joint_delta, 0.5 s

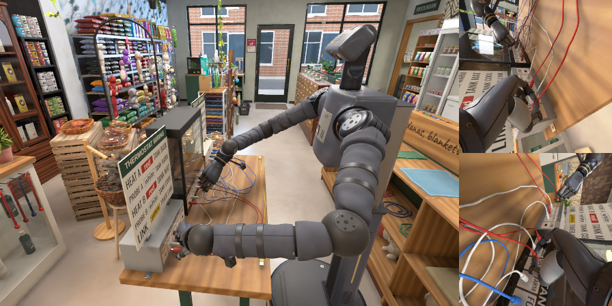R joints 53 20 -71 87 43 -43 -37, 605 39 951, 63 -3 -78, 1 100 -3, 1, tips 18 35 106, 19 58 108, 6 45 62, -10 43 55, -22 42 51. L joints 39 60 -46 73 116 -51 -120, 604 394 952, 62 0 -79, 1 100 0, 0, tips 18 -36 106, 19 -56 108, 6 -45 63, -10 -43 56, -22 -42 51. Torso joints 800. Base. Camera 388 901 1526, 10 -91 -41, -99 -11 0

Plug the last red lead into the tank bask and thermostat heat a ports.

R514468483423537504458499t501510495i501492495m500500500r500500500l500500500 L539440485400480445483501t501491496i502509495m500500499r500500500l500500500 B500500500
